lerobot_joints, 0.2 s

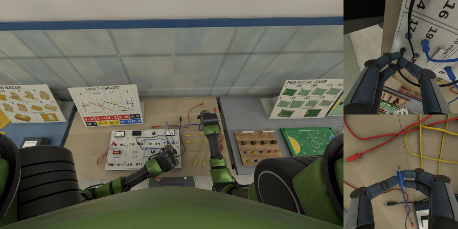R joints -4 -10 104 -8 -55 -168, 465 -207 49, 0 0 -100, -99 11 0, 6, tips 0 -12 129, 12 11 130, -12 12 130. L joints -61 -25 121 -24 -80 -98, 220 -18 78, -16 -27 -95, 94 24 -22, 0, tips 0 4 144, 12 -9 147, -12 1 144. Torso joints 716. Base. Head 0 62. Camera 94 0 905, 47 0 -88, 0 -100 0
{"right_j1.pos": -3.9, "right_j2.pos": -10.2, "right_j3.pos": 104.5, "right_j4.pos": -8.0, "right_j5.pos": -55.0, "right_j6.pos": -167.5, "right_grip.pos": 5, "right_thumb_x.pos": 0.0, "right_thumb_y.pos": -11.9, "right_thumb_z.pos": 128.6, "right_index_x.pos": 11.5, "right_index_y.pos": 11.0, "right_index_z.pos": 130.4, "right_middle_x.pos": -11.5, "right_middle_y.pos": 12.0, "right_middle_z.pos": 130.4, "left_j1.pos": -61.0, "left_j2.pos": -24.5, "left_j3.pos": 121.3, "left_j4.pos": -23.9, "left_j5.pos": -79.6, "left_j6.pos": -98.1, "left_grip.pos": 0, "left_thumb_x.pos": 0.0, "left_thumb_y.pos": 3.9, "left_thumb_z.pos": 143.9, "left_index_x.pos": 11.5, "left_index_y.pos": -9.1, "left_index_z.pos": 146.9, "left_middle_x.pos": -11.5, "left_middle_y.pos": 1.5, "left_middle_z.pos": 144.3, "t1.pos": 716.5, "forward.pos": 0.0, "left.pos": 0.0, "turn_left.pos": 0.0, "pan.pos": 0.0, "tilt.pos": 62.0}

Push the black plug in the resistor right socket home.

{"right_j1.pos": -3.8, "right_j2.pos": -10.1, "right_j3.pos": 104.5, "right_j4.pos": -8.0, "right_j5.pos": -55.2, "right_j6.pos": -167.6, "right_grip.pos": 0, "right_thumb_x.pos": 0.0, "right_thumb_y.pos": -6.9, "right_thumb_z.pos": 126.2, "right_index_x.pos": 11.5, "right_index_y.pos": 6.8, "right_index_z.pos": 128.6, "right_middle_x.pos": -11.5, "right_middle_y.pos": 7.6, "right_middle_z.pos": 128.3, "left_j1.pos": -61.2, "left_j2.pos": -24.6, "left_j3.pos": 119.6, "left_j4.pos": -24.3, "left_j5.pos": -78.1, "left_j6.pos": -97.1, "left_grip.pos": 0, "left_thumb_x.pos": 0.0, "left_thumb_y.pos": -14.3, "left_thumb_z.pos": 133.2, "left_index_x.pos": 11.5, "left_index_y.pos": 12.0, "left_index_z.pos": 137.7, "left_middle_x.pos": -11.5, "left_middle_y.pos": 11.9, "left_middle_z.pos": 138.3, "t1.pos": 715.6, "forward.pos": 0.1, "left.pos": 0.0, "turn_left.pos": 0.0, "pan.pos": 0.0, "tilt.pos": 62.0}
